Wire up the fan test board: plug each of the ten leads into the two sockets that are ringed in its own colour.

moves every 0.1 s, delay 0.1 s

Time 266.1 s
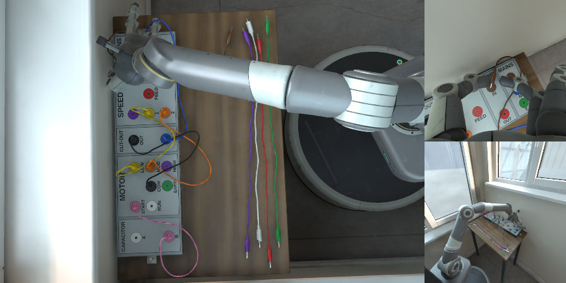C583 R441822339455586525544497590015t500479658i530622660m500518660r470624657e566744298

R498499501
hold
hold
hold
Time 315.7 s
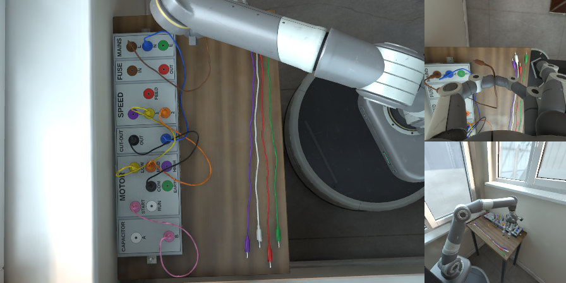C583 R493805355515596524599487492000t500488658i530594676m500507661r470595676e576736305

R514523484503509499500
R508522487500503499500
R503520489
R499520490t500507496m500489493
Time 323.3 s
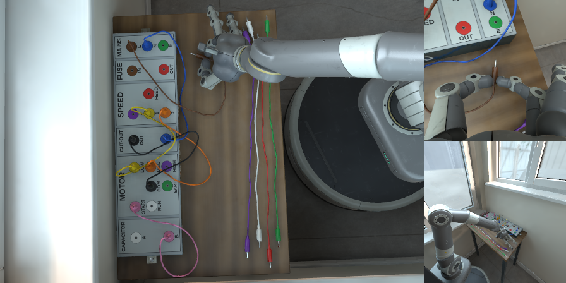C583 R492840344449583525530490595004t500484658i530617663m500512660r470618663e605725310

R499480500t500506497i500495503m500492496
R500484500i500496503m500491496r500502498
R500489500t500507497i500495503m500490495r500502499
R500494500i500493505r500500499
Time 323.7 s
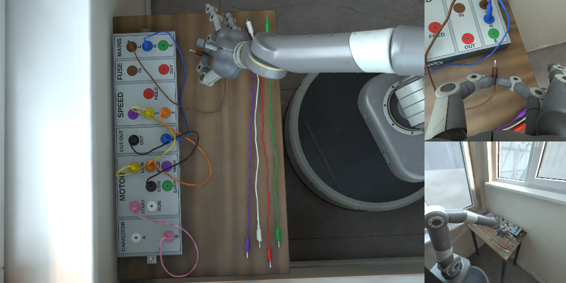C583 R492832344449582525530490595002t500485657i530611667m500510659r470612667e610724312

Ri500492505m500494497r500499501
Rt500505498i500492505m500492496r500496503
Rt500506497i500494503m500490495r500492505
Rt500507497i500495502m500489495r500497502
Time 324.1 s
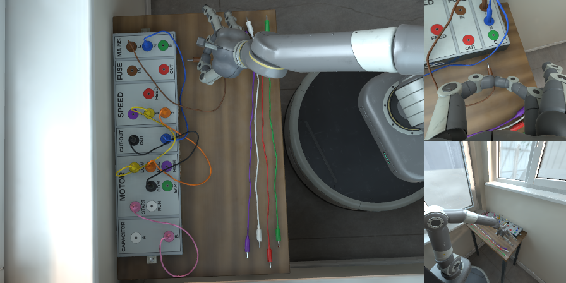C583 R492831344449583525530490595000t500488656i530602673m500507658r470611668e611724312

Rt500507496m500489494
R499500500500499500500i500499500r500502499
R496500499500497500500t500502498i500509495m500496497r500505496
R494501499500495500500t500494500i500516490m500507500r500509493
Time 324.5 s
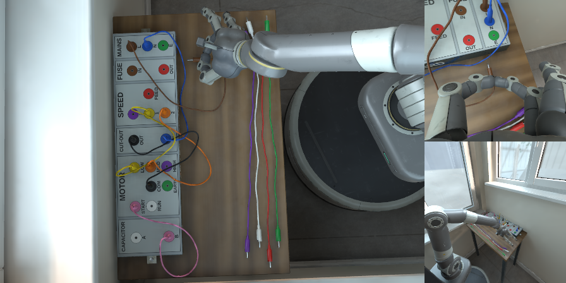C583 R492831344449582525529490595000t500488656i530598674m500506658r470610669e611724312

R495503500t500490502i500524484m500513502
R497503500500498500500r500510493
R498501500t500494501i500512491r500507495
Rr500505496
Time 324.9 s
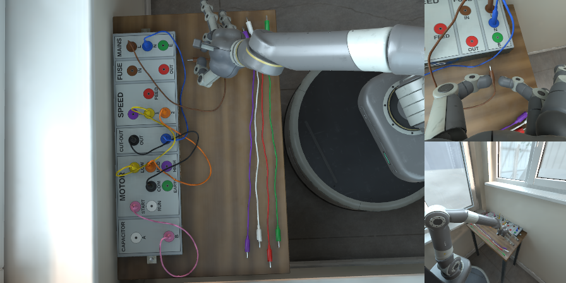C583 R490832344448583522524489596013t500480658i530622659m500517660r470616665e609724312

R500500500t500499500r500508493
hold
R500502500m500499500
R499509500t500501500r500502498
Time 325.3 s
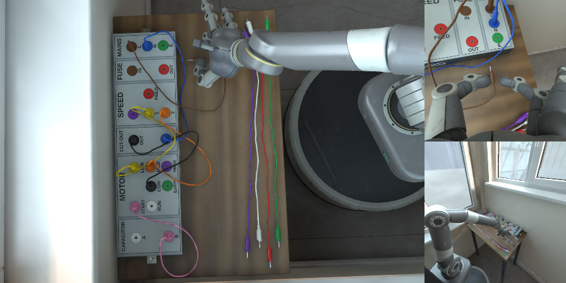C583 R490833344448583522524489596017t500479658i530624657m500519660r470624657e608724311

R499516500
R499520501
R499520501
R500517500
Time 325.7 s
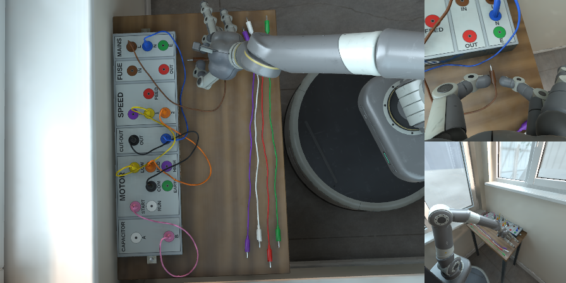C583 R489840344448583522524489596015t500479658i530624657m500518660r470625657e604725310

R500511499
R500505500
hold
hold
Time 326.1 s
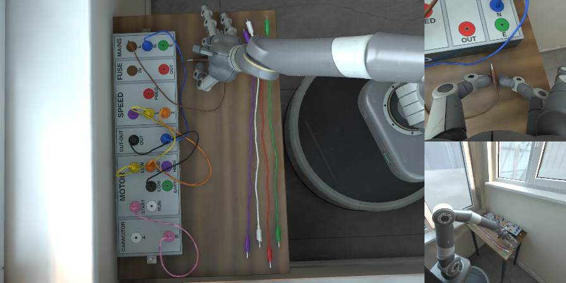C583 R489844344448583522524490596015t500480657i530624657m500518660r470625657e600726309

Rt500504500m500495500
hold
Rm500495500
Rt500504500m500495500
Rt500499500m500499500
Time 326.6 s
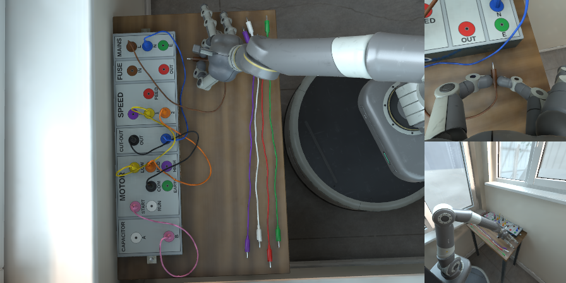C583 R489844344448583522524490596006t500483658i530624657m500513660r470625657e600726309

Rt500502499i500497503m500495497r500497503
Rt500505497i500493506m500490494r500493506
Rt500507495m500488492
R500498500i500492506m500489493r500492506
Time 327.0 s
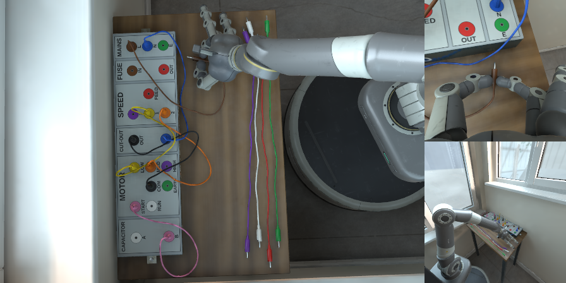C583 R489844344448583522524489596005t500483658i530620661m500511659r470621660e600726309

R500493500t500510495i500492506m500486493r500492506
R500487500t500511494i500492506m500484491r500492506
R500481500t500509495i500492505m500487493r500492505
R500479500t500505497i500492505m500492496r500492505
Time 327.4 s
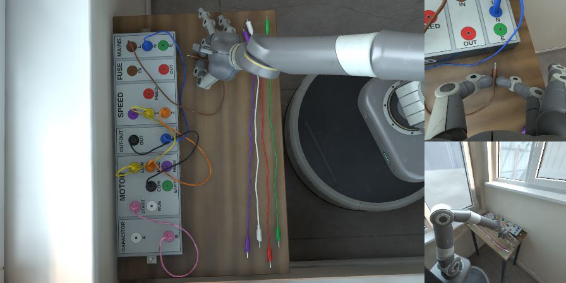C583 R489840344448583522524489596004t500484658i530611668m500511660r470612667e603725310

R500481500i500492505r500492505
R500485500i500492505r500492505
R500490500i500493504r500492505
R500495500
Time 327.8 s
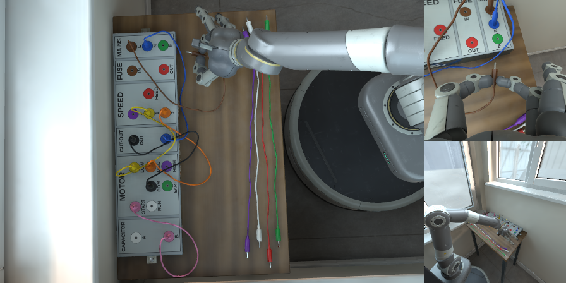C583 R489832344448582522524490596004t500484658i530602673m500512660r470603673e608724311

hold
hold
R500509500
R500518500
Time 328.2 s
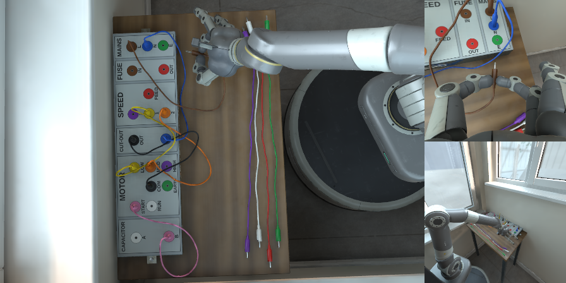C583 R489833344448583522524490596004t500484658i530599675m500512660r470599675e608724311

R500523500
R500522500
R501518500
R500513500t500504498i500499500m500494497
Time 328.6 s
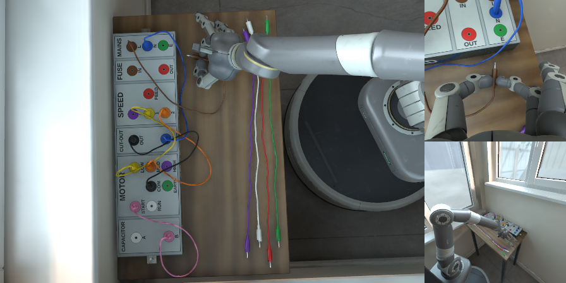C583 R489841344448582522524489596004t500484658i530599675m500512660r470600674e603725310

R501511500t500501499m500498499
Rt500499500i500501500m500501500
Rt500498500i500501500m500502500
Rt500497500m500503500
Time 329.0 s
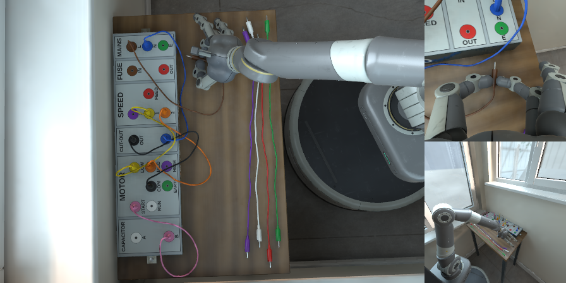C583 R488842344449582525524486596005t500483657i530599675m500512660r470604672e600726307

Rt500499500m500502500
R503505499
R504505499r500493504
R505505498t500505500i500526482m500496500r500520485
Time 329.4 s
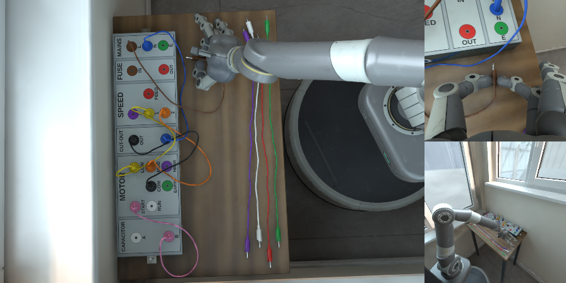C583 R489842344449582525524485596009t500482658i530599675m500514660r470604673e600726307

Rt500505500m500495500r500521484
Rt500505500
Rt500500499m500499499
Rt500504497i500501499m500492495r500499501
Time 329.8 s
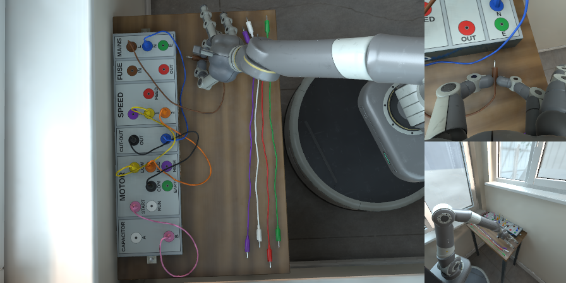C583 R490843344448582523524488596004t500485658i530622659m500512661r470623658e601726308

R501501499t500508495i500497503m500485491r500495504
R501499499t500511493i500492506m500481488r500492506
R501494500i500491507r500492506
R500488500t500512493i500492506r500492506
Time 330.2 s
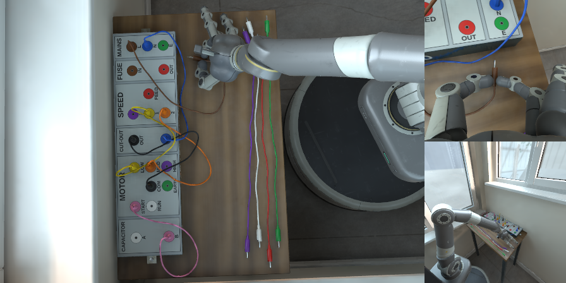C583 R490843344448583522524489596004t500484658i530616664m500512660r470617663e602726309

R500482500t500511494i500492505m500483490r500492505
R499479500t500507496i500492505m500488494r500492505
R500480500t500506496i500492505m500491495r500492505
R500484500t500506497i500492505r500493504
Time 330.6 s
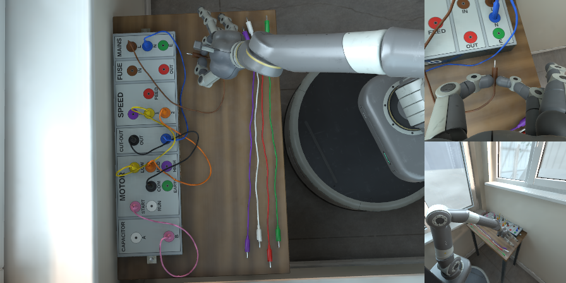C583 R490835344448582522524490596004t500484658i530607670m500512660r470609668e606725311

R500490500i500492504r500494504
R499494500i500495502r500494504
hold
Ri500496502r500493504
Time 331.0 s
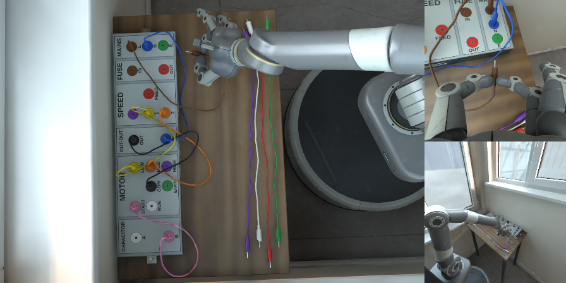C583 R490831344448583522524490596004t500484658i530599674m500512660r470601673e609724312

hold
hold
R497492499495503502500t500508495i500499500m500487493
R493483499490507504500t500509494i500499500m500486492
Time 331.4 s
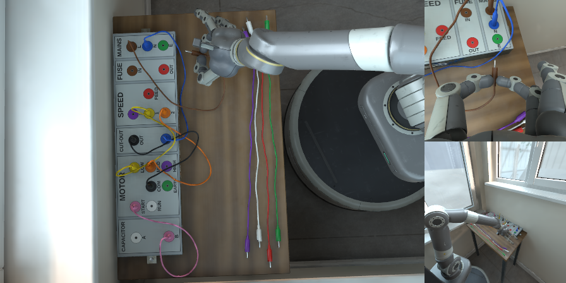C583 R490831344448583522525491596004t500484658i530595676m500512660r470596676e609724312

R491477499484511506500r500499500
R489474499479514506500t500511493m500483490
R489475499477515506500t500513492m500480488
R490477499476515505500t500515490m500477485
